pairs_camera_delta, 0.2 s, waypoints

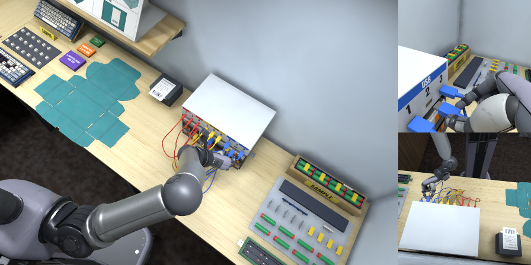R 115 86 1017, 38 -16 91, 82 51 -25, 5, tips 15 27 104, 13 51 105, 6 37 53, -8 36 47. Base. Camera 1130, 5 -45 -89

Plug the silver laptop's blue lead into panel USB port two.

position x=+4 y=-6 z=+3 rotation rx=-0.1 ry=+0.1 rz=-0.1 grip=-5 thumb thumb_x=-1 thumb_y=+10 thumb_z=-3 index index_x=+2 index_y=-10 index_z=-3 middle middle_x=+0 middle_y=+0 middle_z=+0 ring ring_x=+0 ring_y=+0 ring_z=+0 | base forward=+0 left=+0 turn_left=+0.0
